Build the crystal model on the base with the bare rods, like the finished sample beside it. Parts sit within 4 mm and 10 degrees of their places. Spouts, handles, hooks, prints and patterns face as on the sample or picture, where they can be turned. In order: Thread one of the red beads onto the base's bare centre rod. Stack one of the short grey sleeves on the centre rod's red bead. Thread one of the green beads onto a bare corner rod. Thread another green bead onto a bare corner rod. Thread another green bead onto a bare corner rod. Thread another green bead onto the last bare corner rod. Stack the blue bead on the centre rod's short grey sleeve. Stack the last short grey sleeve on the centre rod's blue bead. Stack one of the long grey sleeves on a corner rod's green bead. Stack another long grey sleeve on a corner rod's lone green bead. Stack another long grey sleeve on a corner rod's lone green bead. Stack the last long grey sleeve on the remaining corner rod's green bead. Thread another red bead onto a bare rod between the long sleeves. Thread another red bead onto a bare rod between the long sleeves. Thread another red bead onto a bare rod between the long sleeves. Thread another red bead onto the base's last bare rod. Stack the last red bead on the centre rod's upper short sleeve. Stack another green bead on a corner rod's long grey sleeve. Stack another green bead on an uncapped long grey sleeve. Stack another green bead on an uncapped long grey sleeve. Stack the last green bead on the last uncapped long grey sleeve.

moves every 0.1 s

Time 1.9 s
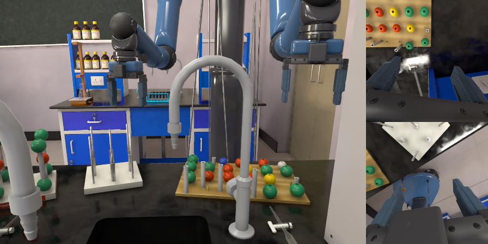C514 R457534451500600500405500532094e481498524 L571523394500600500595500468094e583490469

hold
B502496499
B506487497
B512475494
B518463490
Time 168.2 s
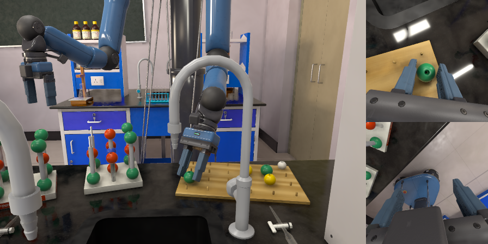C514 R385534460500600500413500550094e422498527 L503577410468584456418500558033e534502511

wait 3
L500501500500500500495
hold
hold
L500494500
L500485500
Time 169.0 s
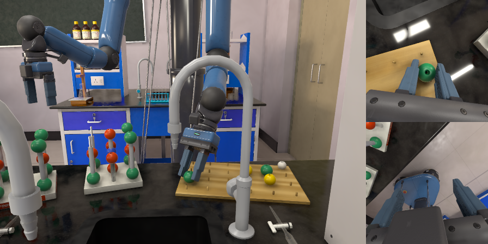C514 R385534460500600500413500550094e422498527 L503576410468584455418500558032e534502512

L498472500
L495461500500501500500
L485456499500503500500
L474456498500505500500
L465460497500506500500
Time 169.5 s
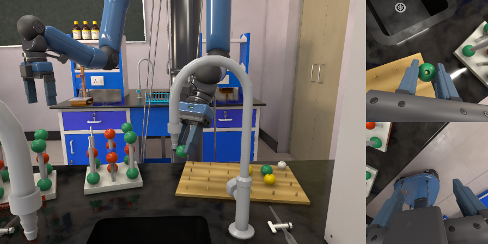C514 R385534460500600500413500550094e422498527 L497556410467584456421500561032e534501513

L459465496500507500500
L455470495500508500500
L453474496501509500500
L451479496501510501500
L449483496500510501500
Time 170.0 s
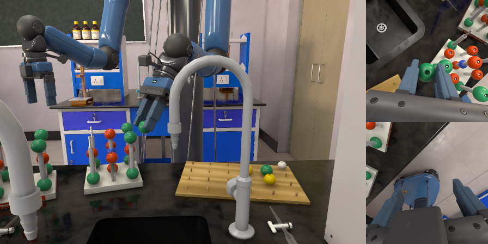C514 R385534460500600500413500550094e422498527 L475541408462584462430501571032e530502501

L448488496500509500500
L447493496500509500500
L451500497500509501500
L457505497500508501500
L469506497500506500500
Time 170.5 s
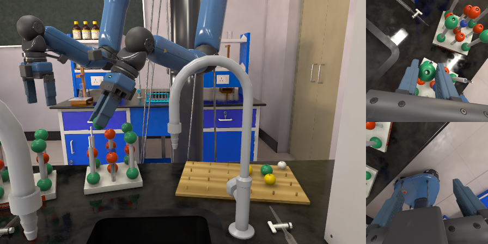C514 R385534460500600500413500550094e422498527 L445538405455584470444500583032e519499487

L482506499500504500500
L493504500
hold
hold
hold
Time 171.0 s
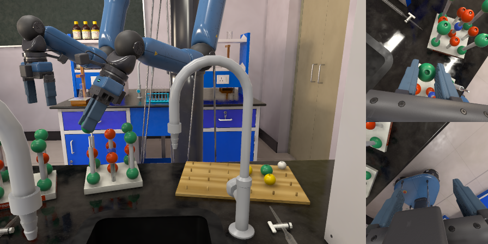C514 R385534460500600500413500550094e422498527 L440540405454584471447500585032e516498485

L500504500
L500508500
L501509500
L501509500
L501512501
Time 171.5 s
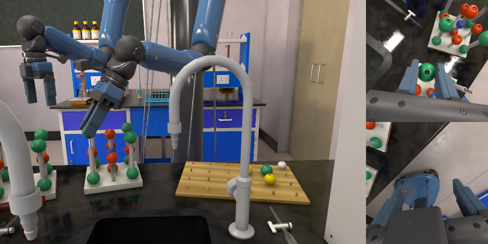C514 R385534460500600500413500550094e422498527 L440544405454584471447500585032e516498485

L500514500
L500513500
L500509500500500500510
L500505500
hold
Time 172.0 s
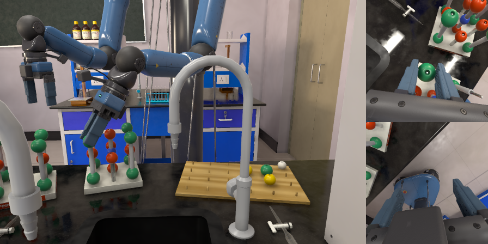C514 R385534460500600500413500550094e422498527 L440549405454584471447500585040e516498485

hold
hold
hold
L500493501
L502485501
L509480501500501500500
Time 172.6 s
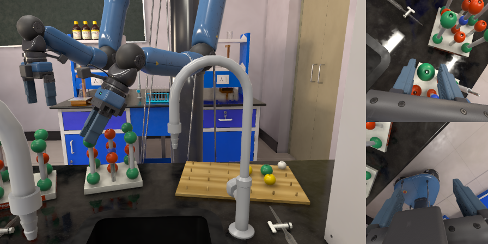C514 R385534460500600500413500550094e422498527 L440546405454584471447500585042e517498485

L518478503500503499500
L532482505501505499500
L544488506501507498506
L551495507501508498500
L553501508501508498500
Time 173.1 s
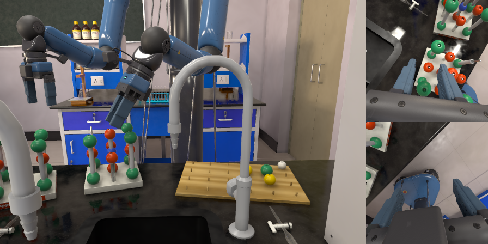C514 R385534460500600500413500550094e422498527 L459538408453585477456500590042e525500491

L553506508501508497500
L553508508501509497500
L552510508501509497500
L552511508501508497500
L552512508501508497500
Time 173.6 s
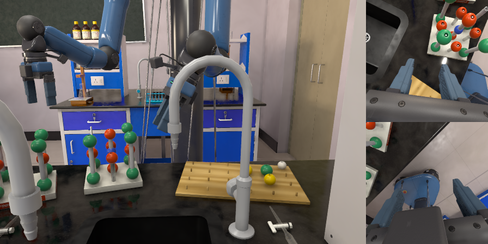C514 R385534460500600500413500550094e422498527 L488543412454588486471501596048e531502498

L553514507501508497500
L552516507501508497500
L552516507501509497500
L552517508501509497500
L551517507501508497500
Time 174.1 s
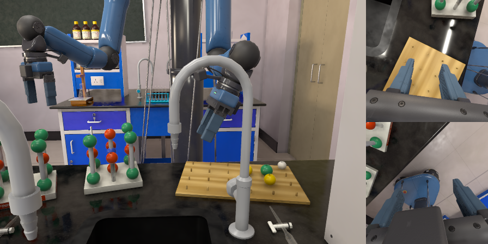C514 R385534460500600500413500550094e422498527 L517551417456590494487500599048e533502499

L551519507500508497500
L551520507500508497500
L551520507500508497500
L550521507500508497500
L546522507500507497500
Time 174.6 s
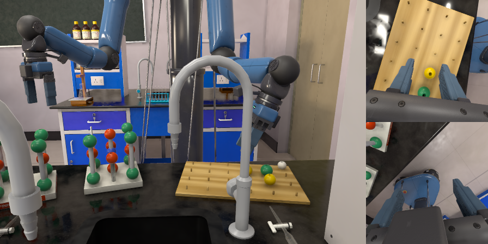C514 R385534460500600500413500550094e422498527 L544561421459591500502500600048e537501494

L541520505500506497500
L530515503500505497500
L519509503
L509504501
hold
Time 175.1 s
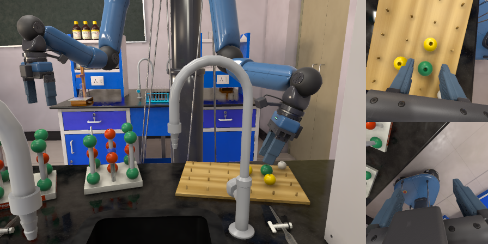C514 R385534460500600500413500550094e422498527 L558568423462592503509500600048e542500489

L500500500
hold
L500501500
L500508500
L501516500
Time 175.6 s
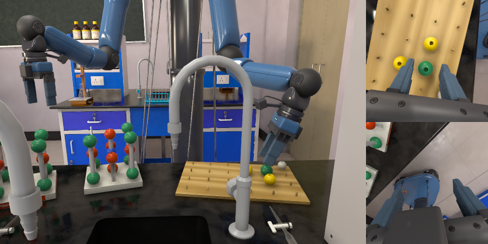C514 R385534460500600500413500550094e422498527 L558570423463593503509500600048e542500489

L501519500
L500518500500500500481
L500512500
L500506500
hold
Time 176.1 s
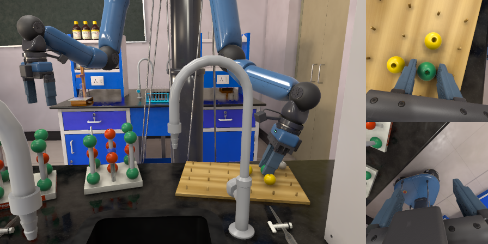C514 R385534460500600500413500550094e422498527 L558578422462593503509500600033e543499487

hold
hold
L500500500500500500495
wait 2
L500494500
L499486500
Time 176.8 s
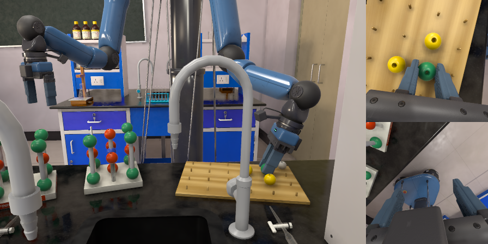C514 R385534460500600500413500550094e422498527 L558576422463593503509500600032e543499487

L494478501
L486473501
L474472502
L462473503
L455476503
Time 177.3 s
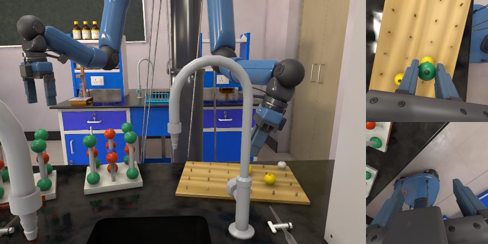C514 R385534460500600500413500550094e422498527 L545562423463593503509500600032e537501494

L452479503
L451481504
L451483503
L450486503
L449487503
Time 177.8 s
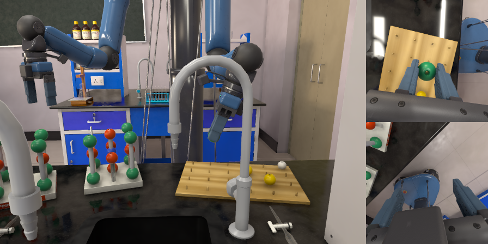C514 R385534460500600500413500550094e422498527 L521553425463593503509500600032e533502502

L449487504
L449488503
L449489503
L449489503
L449490502
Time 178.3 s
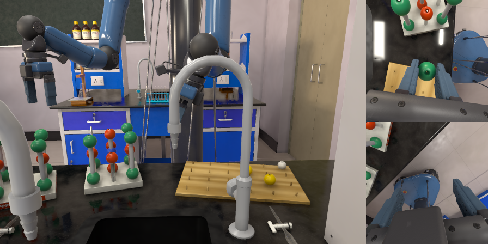C514 R385534460500600500413500550094e422498527 L490546427463593503509500600032e532502503

L448490502
L448491503
L448492503
L448493503
L448493502
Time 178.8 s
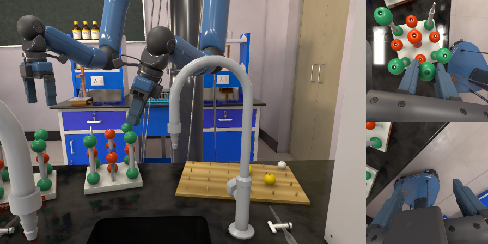C514 R385534460500600500413500550094e422498527 L462541429463593503509500600032e526501495

L448493503
L449494503
L452496502
L456498502
L469500502
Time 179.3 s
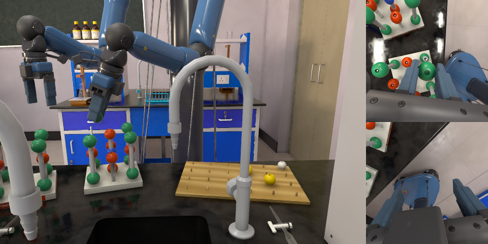C514 R385534460500600500413500550094e422498527 L438540430463593503509500600032e514498486

L482502501500501500500
L492501501
L498500500
hold
hold
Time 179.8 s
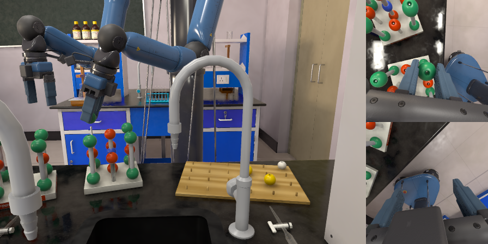C514 R385534460500600500413500550094e422498527 L433540431463593504510500599032e511497484

L500503500
L501507500
L501509500
L500509500
L500512500
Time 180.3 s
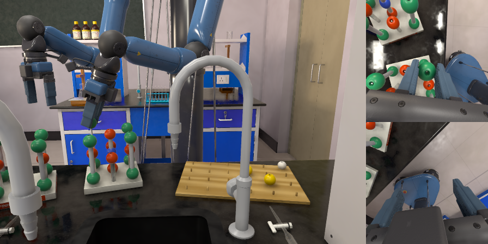C514 R385534460500600500413500550094e422498527 L433545431463593504510500599032e511497484

L500515500
L501514500
L501509500500500500510
L500504500
hold
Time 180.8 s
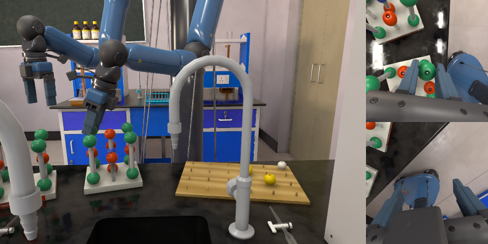C514 R385534460500600500413500550094e422498527 L433550430463593504510500599032e511497484

hold
hold
hold
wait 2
L500495501
L500489501
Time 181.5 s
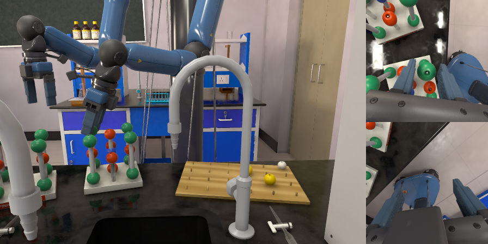C514 R385534460500600500413500550094e422498527 L433550430463593504510500599042e511497485

L501479502
L502471504500500500540
L503464509500500500540
L505461515500500500540
L506464517500500500540
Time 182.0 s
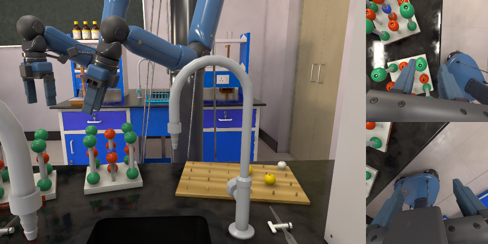C514 R385534460500600500413500550094e422498527 L434533434463593503510500600047e512497486

L505470516500500500540
L504479512500500500532
L503488507
L501495503501500500500
hold
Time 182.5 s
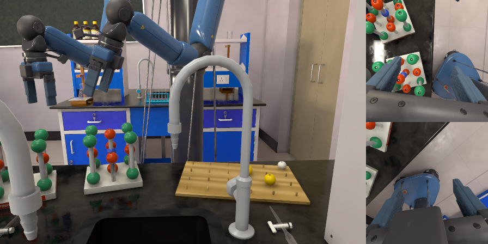C514 R385534460500600500413500550094e422498527 L436522440463593503510500600094e513498488

hold
hold
hold
hold
hold
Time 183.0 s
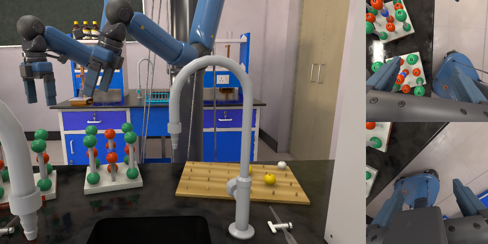C514 R385534460500600500413500550094e422498527 L436522440463593504510500600094e513498488

hold
hold
hold
hold
hold
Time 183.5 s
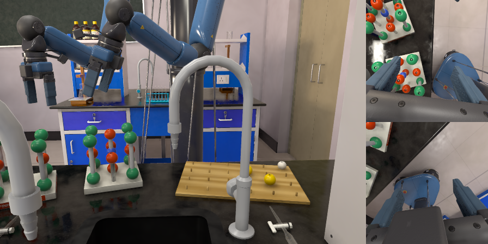C514 R385534460500600500413500550094e422498527 L436523440463593504510500600094e513498488

done
